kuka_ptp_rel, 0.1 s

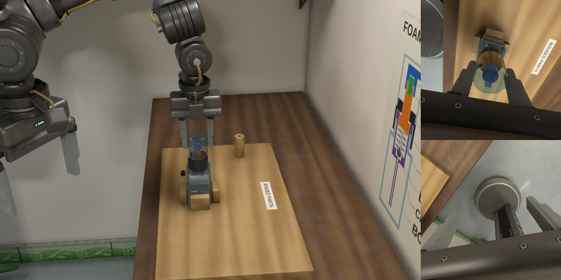R joints 149 25 -123 136 -49 34 -137, 360 -180 343, 0 0 -100, -42 -91 0, 110. L joints 114 30 -122 105 -66 15 -97, 522 248 189, 0 0 -100, 98 18 0, 47. Torso joints 704. Base. Camera 682 -754 738, -11 87 -47, 99 11 -3

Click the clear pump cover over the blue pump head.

R: PTP_REL {A1 -0.03, A2 -0.02, A3 -0.02, A4 -0.05, A5 -0.01, A6 0.00, A7 -0.03}
L: PTP_REL {A1 -0.45, A2 -0.02, A3 -0.09, A4 -0.12, A5 0.21, A6 -0.39, A7 -0.07}
L: GRIP(35.9)
